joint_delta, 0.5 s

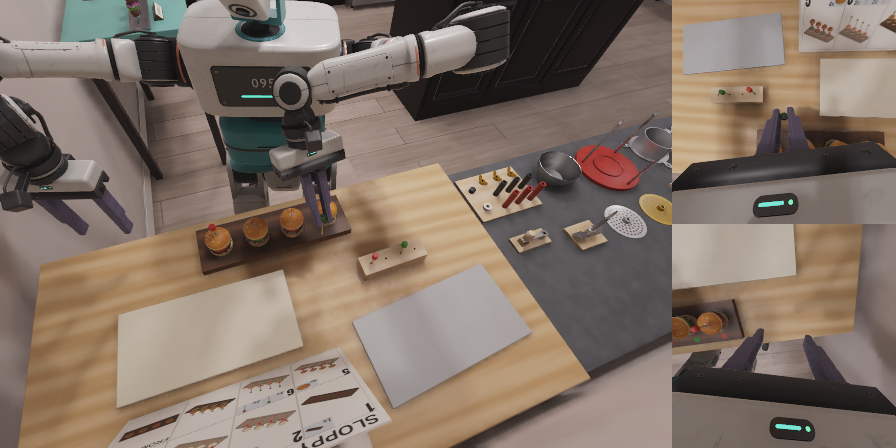R joints 124 65 -108 111 -72 98 -135, 400 -320 168, 0 0 -100, 0 -100 0, 74. L joints 129 26 -105 124 -81 86 -63, 398 116 175, 38 19 -91, 41 -91 -1, 13. Torso joints 338. Base. Camera 774 89 736, -54 8 -84, 7 100 5

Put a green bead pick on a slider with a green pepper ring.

R499501500501499498500500 L484275553366560509623497 T501 B500500500
